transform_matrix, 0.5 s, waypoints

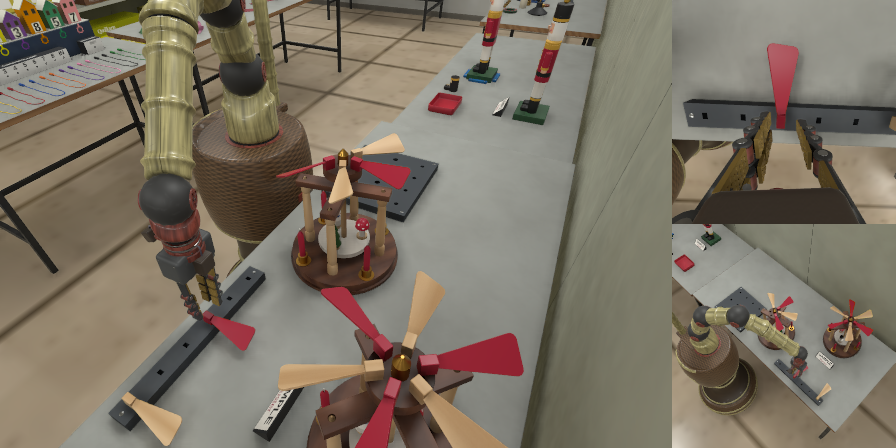R 319 -553 77, -7 0 -100, 8 -100 0, 34. Base. Camera 814 -846 726, -38 65 -66, 87 48 -3
matrix: 0.995 0.081 -0.066 0.319 0.081 -0.997 -0.003 -0.553 -0.066 -0.003 -0.998 0.077; gripper: 0.034
base: 0.000 0.000 0.000

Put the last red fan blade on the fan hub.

matrix: 0.994 0.082 -0.066 0.323 0.082 -0.997 -0.002 -0.549 -0.066 -0.003 -0.998 0.036
